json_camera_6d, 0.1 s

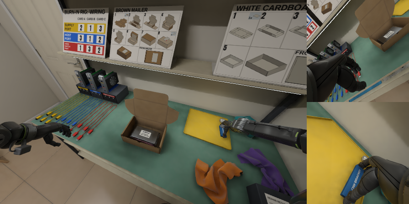R 482 197 711, -1 76 65, 35 -61 72, 81, tips 13 -11 103, 18 88 105, 4 87 105, -11 84 103, -23 82 88. L -388 161 440, 0 76 65, -29 62 -73, 31, tips 12 -18 104, 18 -61 105, 4 -61 106, -11 -61 102, -23 -62 91. Base. Head -8 40. Camera 629, 0 -76 -65
{"right": {"position": [0.482, 0.197, 0.711], "rotation": [-0.938, -0.228, 0.261, 0.346, -0.605, 0.717], "gripper": 0.081, "thumb": [0.013, -0.011, 0.103], "index": [0.018, 0.088, 0.105], "middle": [0.004, 0.087, 0.105], "ring": [-0.011, 0.084, 0.103], "little": [-0.023, 0.082, 0.088]}, "left": {"position": [-0.388, 0.161, 0.440], "rotation": [0.957, 0.188, -0.219, -0.289, 0.621, -0.729], "gripper": 0.031, "thumb": [0.012, -0.018, 0.104], "index": [0.018, -0.061, 0.105], "middle": [0.004, -0.061, 0.106], "ring": [-0.011, -0.061, 0.102], "little": [-0.023, -0.062, 0.091]}, "base": [0.000, 0.000, 0.000], "head": [-0.145, 0.703]}

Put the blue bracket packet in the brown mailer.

{"right": {"position": [0.483, 0.189, 0.704], "rotation": [-0.938, -0.228, 0.261, 0.347, -0.607, 0.716], "gripper": 0.071, "thumb": [0.013, 0.013, 0.107], "index": [0.017, 0.076, 0.108], "middle": [0.004, 0.080, 0.106], "ring": [-0.010, 0.083, 0.103], "little": [-0.024, 0.082, 0.088]}, "left": {"position": [-0.387, 0.160, 0.440], "rotation": [0.957, 0.189, -0.219, -0.289, 0.621, -0.728], "gripper": 0.031, "thumb": [0.012, -0.017, 0.105], "index": [0.018, -0.060, 0.106], "middle": [0.004, -0.061, 0.105], "ring": [-0.011, -0.060, 0.102], "little": [-0.023, -0.062, 0.091]}, "base": [0.000, 0.000, 0.000], "head": [-0.145, 0.703]}
